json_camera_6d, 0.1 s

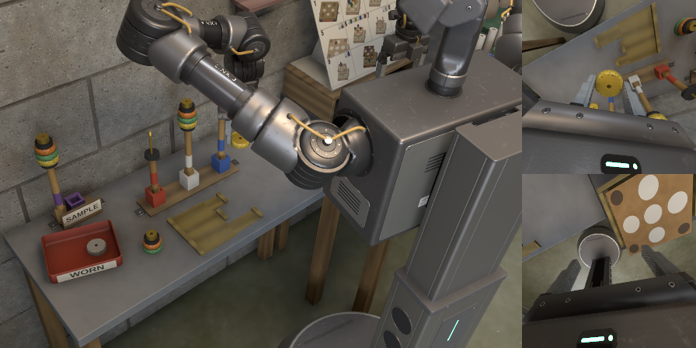R 350 -248 1493, -6 74 67, 87 -29 40, 110. L -51 -88 1417, -6 73 68, -100 0 -10, 46. Base. Camera 1850, 6 -73 -68
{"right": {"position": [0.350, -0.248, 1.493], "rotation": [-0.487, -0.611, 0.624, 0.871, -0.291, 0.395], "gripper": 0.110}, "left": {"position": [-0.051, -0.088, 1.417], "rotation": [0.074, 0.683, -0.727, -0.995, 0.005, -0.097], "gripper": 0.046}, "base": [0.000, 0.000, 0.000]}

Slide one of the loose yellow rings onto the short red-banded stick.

{"right": {"position": [0.350, -0.248, 1.493], "rotation": [-0.487, -0.613, 0.622, 0.871, -0.292, 0.395], "gripper": 0.110}, "left": {"position": [-0.083, -0.084, 1.369], "rotation": [0.221, 0.675, -0.704, -0.973, 0.105, -0.204], "gripper": 0.040}, "base": [0.000, 0.000, 0.000]}
